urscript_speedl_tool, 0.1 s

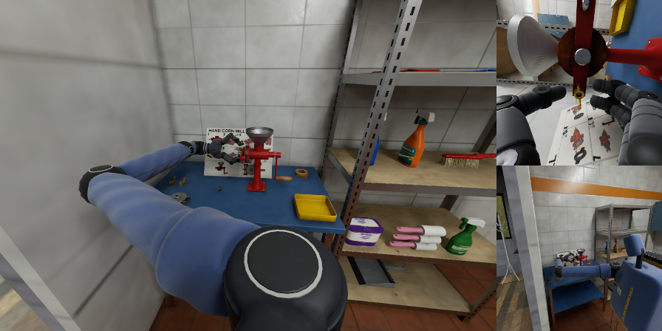R -35 353 935, 100 0 -9, 0 100 -1, 39, tips 0 -33 159, 15 29 160, -15 29 160. Base. Head -75 25. Camera 552, 0 43 90, 100 0 0

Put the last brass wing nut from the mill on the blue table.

speedl(in_tool([0.000, 0.000, 0.000, 0.00, 0.00, 0.00]), a=5)
rq_move(190)
set_thumb([0.000, -0.021, -0.002])
set_index([0.000, 0.000, 0.000])
set_middle([0.000, 0.000, 0.000])
set_base([0.000, 0.000, 0.00])
set_head([0.00, 0.00])
